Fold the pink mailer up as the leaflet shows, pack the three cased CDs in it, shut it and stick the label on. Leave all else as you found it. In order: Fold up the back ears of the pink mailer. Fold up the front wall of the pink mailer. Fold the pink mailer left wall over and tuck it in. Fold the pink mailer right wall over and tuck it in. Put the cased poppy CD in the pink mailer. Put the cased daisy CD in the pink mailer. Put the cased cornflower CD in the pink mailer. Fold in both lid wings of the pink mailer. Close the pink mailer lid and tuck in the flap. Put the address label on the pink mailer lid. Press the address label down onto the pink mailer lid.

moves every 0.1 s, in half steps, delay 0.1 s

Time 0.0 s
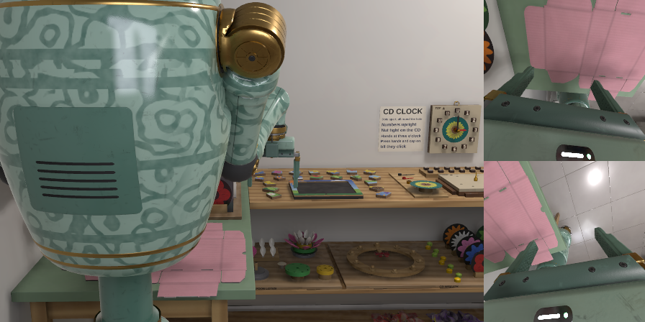C513 R520595593500600500599500486110e496562528 L411600598500600501599500487110e376567537

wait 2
R505500498499496497500
R512500497499490493500
R518502495501484489500
R526502492500478487500 L501498498
R534502489495472482500
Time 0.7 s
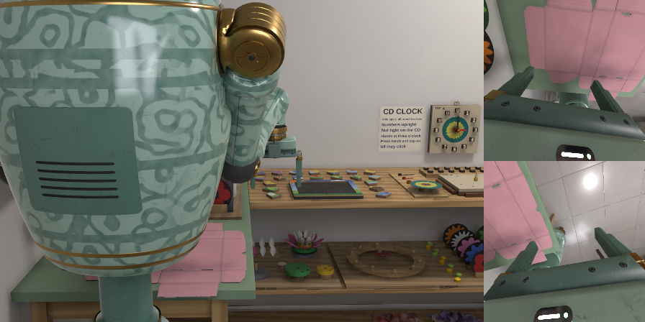C513 R523596593506600500600494495110e496563528 L411600598500600501599500487110e376567537

R541502488493466477500e524510487
R545502488492460474500e528514482
R551500486489452471500e529514480
R555498486485446467500e530516478
R558494485479442464500e533514476
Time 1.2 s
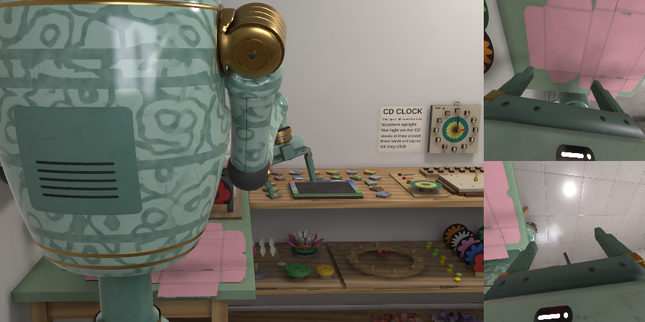C513 R534596590526596498593475528110e502566524 L411600598500600501599500487110e376567537

R558494485472436461500e535516472
R558490485466430458500e538514469
R556488484459426455500e541516464
R551484486453424454500e544512461
R545484488444422450500e546512457
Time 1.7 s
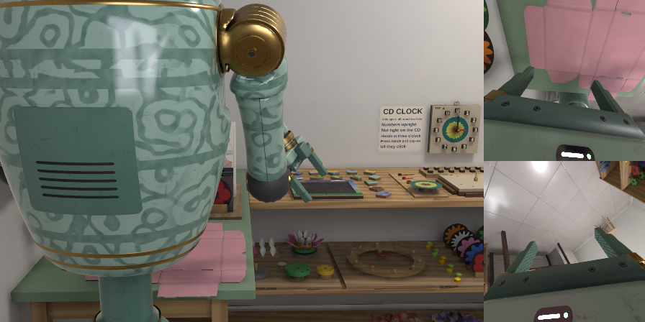C513 R551593585564577501538467586110e512570516 L411600598500600501599500487110e376567537

R537484491436420447500e550510455
R528486491426418442500e552508449
R522484495415412432500e555502442
R512484503405404415500
R488488517407402405500
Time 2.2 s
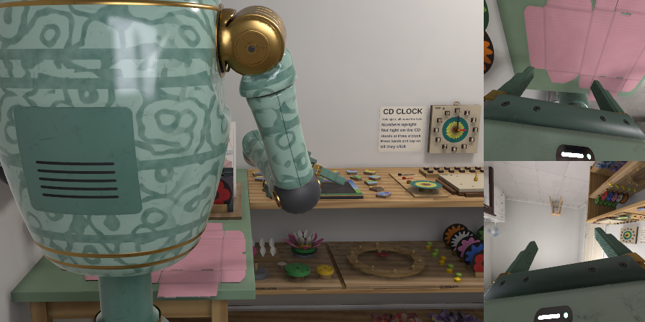C513 R559589584589539522463536586110e525572503 L411600598500600501599500487110e376567537

R461494537433412416500e547494445
R442490559468428446500e519498469
R428486575492438474500e503502488
R418484579504438491500e497502497
R407486574508438497500e495502497
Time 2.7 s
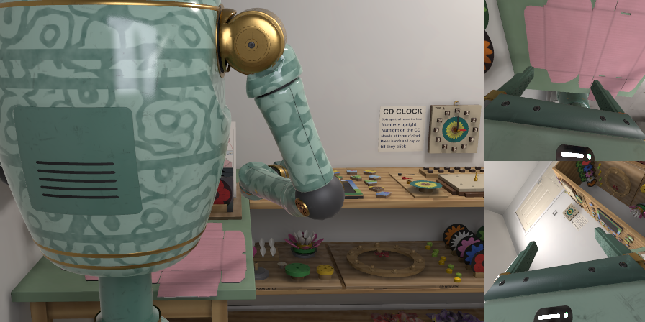C513 R546586598569509572458586530110e535571492 L411600598500600501599500486110e376567537

R397488565507436499500e496502500
R389480559509434500500e500500504
R385456559514432502500e508494517
R382430560521430503500e514488531
R382420551520428500500e519484540
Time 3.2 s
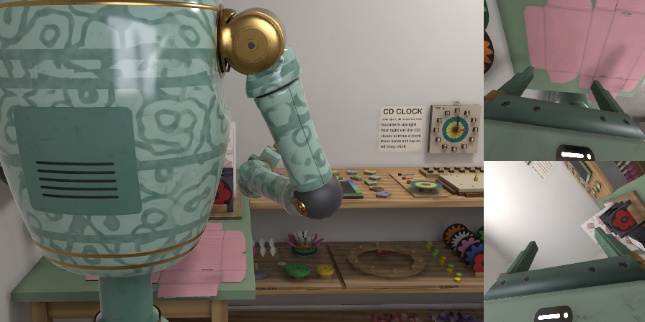C513 R517580615517500599448585509110e534571493 L411600598500600501599500487110e376567537

R385428535512428497500e523480541
R389442517507430494500e523478541
R396456501500432491500
R407472488492434488500e517478539
R420484478488440483500e515480535
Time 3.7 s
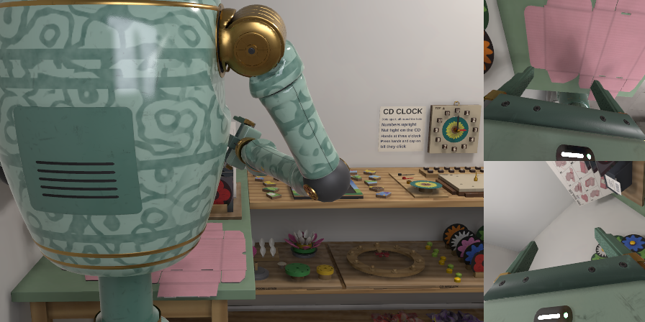C513 R488566620455496589457588482110e540566503 L411600598500600501599500487110e376567537

R434496472483444479500e513478534
R451508467479450475500e515476535
R468518463476456471500e515474533
R480532458477458463500e516474532
R490548449482458452500e514474531
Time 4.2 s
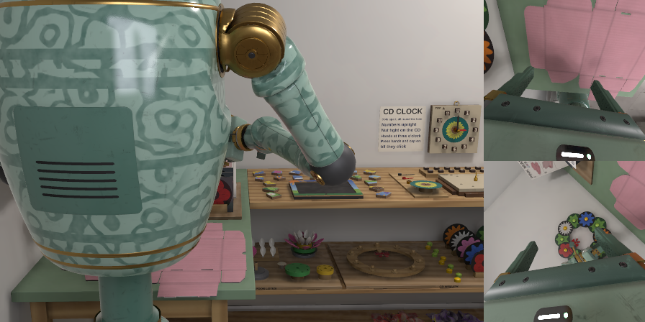C513 R474570611423525558493588453110e544560512 L411600598500600501599500487110e376567537

R502562444490456445500e516474527
R518566442494456440500e514472526
R533564447494458440500e513474524
R548556454494462442500e513474524
R558550461495466445500e512476521
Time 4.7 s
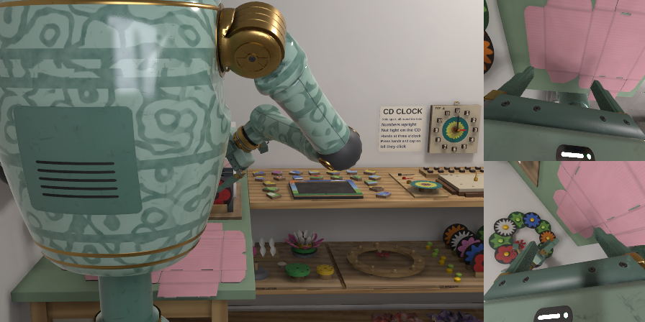C513 R478587596432568525554571455110e548554518 L411600598500600501599500487110e376567537

R563540467496470447500e511478518
R567532474496472452500e510478518
R569522479496476456500e509480515
R567514484495478458500e507482514
R562510489495482463500e505484513
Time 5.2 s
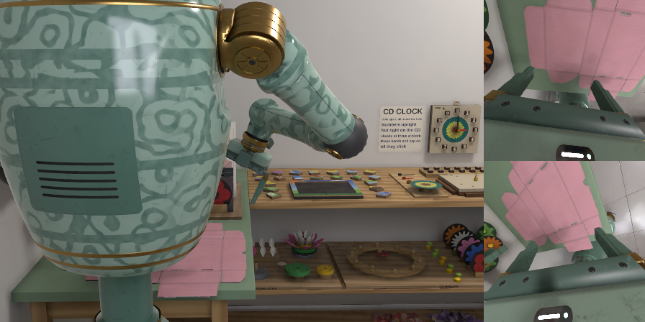C513 R496597587465593507589536472110e552548521 L411600598500600501599500487110e376567537

R558504494498484466500e506484511
R551500495498486471500e506486507
R542498495497490477500e504490506
R535498496498492481500e503492503
R528498497500494487500
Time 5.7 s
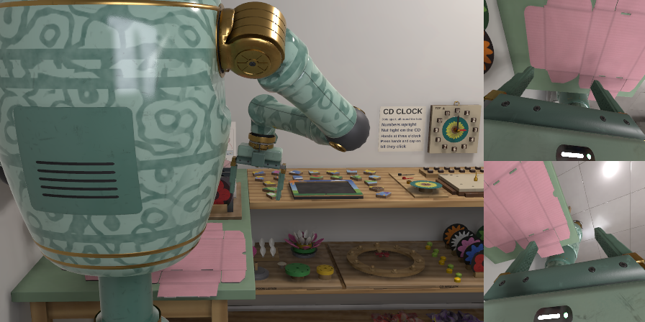C513 R510599585490600501598510484110e553545523 L411600598500600501599500487110e376567537

R518498499501496489500
R509498500
hold
hold
hold
B500498501
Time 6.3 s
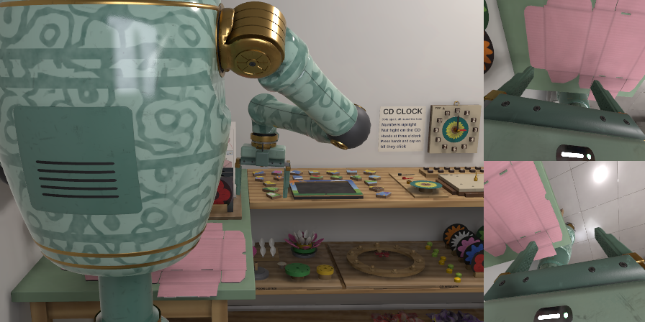C513 R513598585497600501599504486110e554544524 L411600598500600501599500487110e376567537

B499495504
B498491509
B497487513
B496482516
B495478519
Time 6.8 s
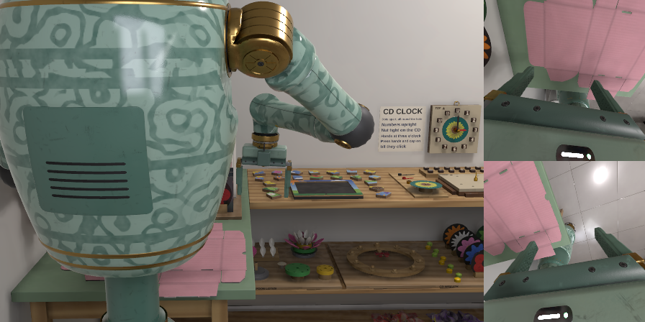C513 R514598586497600501599504489110e556544525 L412600595500600501599500489110e378567535

B494474523
B493471526
B493468529
B492464532
B492461536
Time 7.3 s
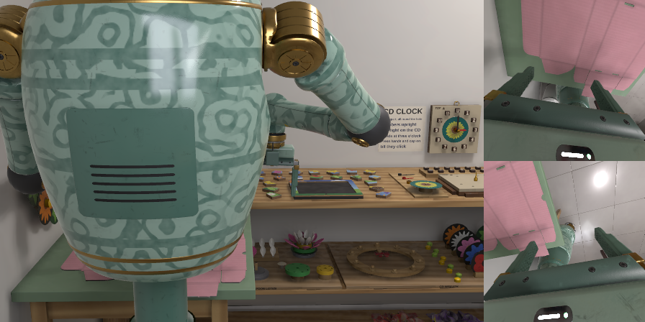C513 R519598587496600500600504499110e566544530 L416600587500600501600500499110e388567524

B491458538
B491456539
B490454541
B490452544
B490451545
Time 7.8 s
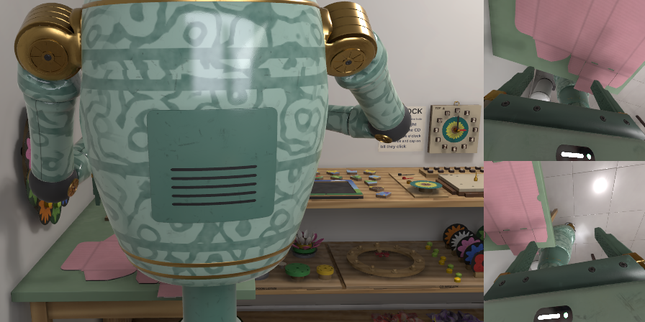C513 R526598590496600500599504513110e580544540 L424600575500600501599500513110e405567509

B490449545
B490448546
B490448547
B489448547
B489448546
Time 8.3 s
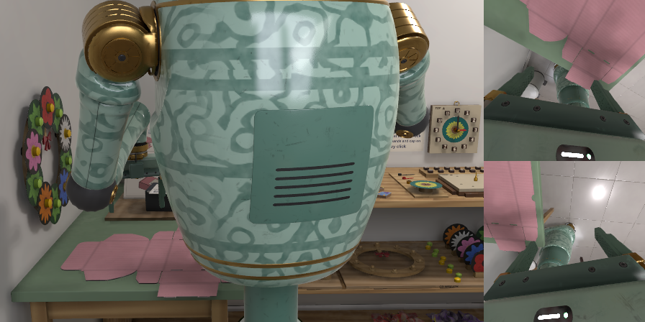C513 R533598594496600499595504530110e594544555 L435600562500600501595500530110e427567494

B490449546
B490450545
B490451544
B490453542
B491455540
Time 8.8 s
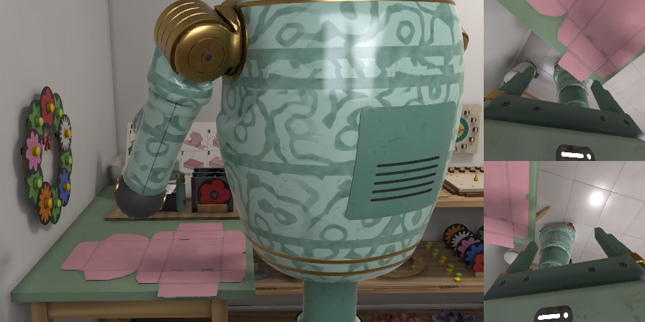C513 R539598600497600499589504545110e607544571 L448600552500600501589500546110e452567483

B491457539
B492460536
B492463533
B493466531
B493470528
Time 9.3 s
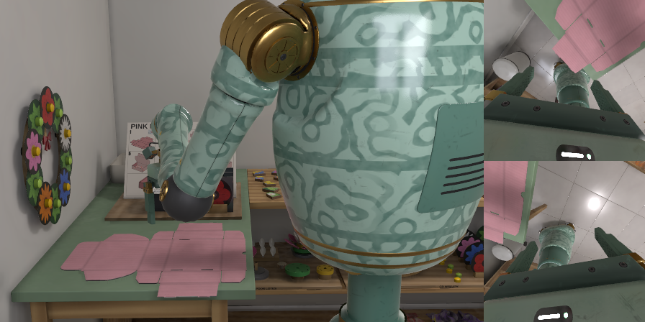C513 R544598606497600498582504557110e615544587 L460600546500600501582500557110e474567478

B494473524
B495477520
B496481517
L498500499 B496485514
B497489510
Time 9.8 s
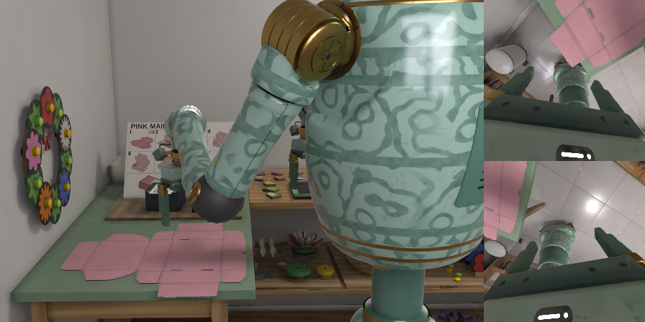C513 R546598609497600498577504563110e618544596 L467600542500600501577500564110e487567476

B498493506
B500496503
B502495506
B506489513
B509480523
